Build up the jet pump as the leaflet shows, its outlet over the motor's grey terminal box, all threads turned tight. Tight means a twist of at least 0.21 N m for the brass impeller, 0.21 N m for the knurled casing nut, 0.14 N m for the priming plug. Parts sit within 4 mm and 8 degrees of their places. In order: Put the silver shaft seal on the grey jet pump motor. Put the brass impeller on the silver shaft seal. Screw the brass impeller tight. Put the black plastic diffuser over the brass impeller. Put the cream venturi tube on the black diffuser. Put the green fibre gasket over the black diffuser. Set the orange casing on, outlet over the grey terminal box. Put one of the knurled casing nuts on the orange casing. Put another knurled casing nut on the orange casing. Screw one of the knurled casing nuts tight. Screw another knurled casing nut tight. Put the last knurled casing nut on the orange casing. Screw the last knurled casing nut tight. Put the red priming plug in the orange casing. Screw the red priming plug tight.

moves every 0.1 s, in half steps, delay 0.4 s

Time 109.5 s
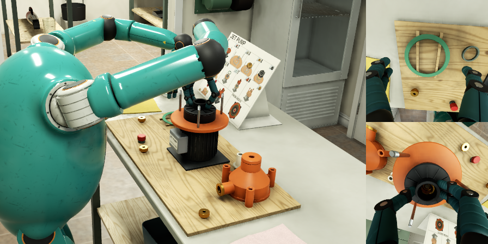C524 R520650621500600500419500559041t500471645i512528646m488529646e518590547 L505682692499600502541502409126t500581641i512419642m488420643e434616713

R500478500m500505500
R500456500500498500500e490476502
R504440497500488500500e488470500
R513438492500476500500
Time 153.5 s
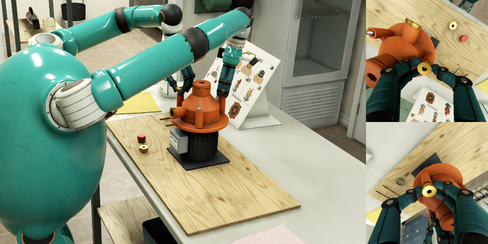C524 R539642631483598492482489402020t500483644i512520647m488521647e509590573 L503644633515598489426519565020t500517645i512480647m488480647e451605699

R502500498500498500500t500498500i500502500m500502500 L500502498500498498500t500502500i500498500m500498500
R500500498504478501500t500497500i500504500m500503500 L500502498496478501500t500503500i500497500m500497500
R498500498509452505500t500496500i500505500m500504500 L500500498493450505500t500504500i500496500m500495500
R498500498513422508500t500493500i500503500e502502498 L500500498487422508500t500507500
R498500500518402509500t500494501m500502499 L500500498483402511500m500498500
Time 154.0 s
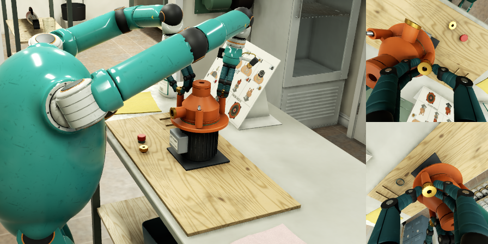C524 R539643631483598492481488403022t500483644i512521647m488522647e508591574 L503644633515598489427518565022t500518645i512479647m488479647e451605698

R496498501520392509500 L500500498484394513500t500504501e494484499
R498500498520392511500 L502500498484392513500
R498498498520392511500 L502498498483390511500
R498504500518390511500 L500502498481390511500
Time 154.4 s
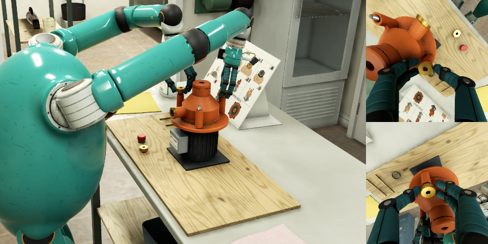C524 R539643630483598492515494401031t500478645i512525647m488525647e509591573 L503644633516598489409519536031t500523645i512475647m488475647e451604698

R500500500520390509500m500499500e504502497 L500500500481392511500
R500500498520390509500 L502500500483392511500
R500498498520392509500 L502498498484392513500e496480499
R500500498520392511500 L502498498482392513500
